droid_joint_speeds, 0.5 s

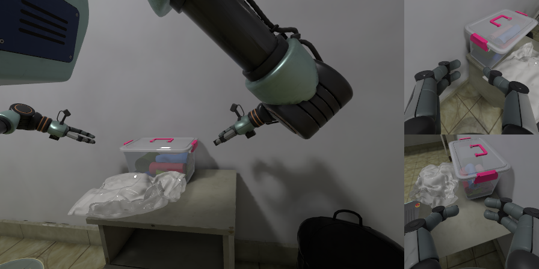R joints 4 47 78 105 -74 5, 510 -365 191, 37 76 -53, 90 -43 0, 40, tips 0 -29 130, 12 28 131, -12 28 131. L joints 16 15 86 64 -71 29, 611 166 197, 47 -71 -53, -83 -55 0, 40, tips 0 29 146, 12 -28 147, -12 -28 147. Torso joints 546. Base. Camera -198 -315 388, 97 1 -23, 0 -100 -6

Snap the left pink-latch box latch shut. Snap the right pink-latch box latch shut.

done
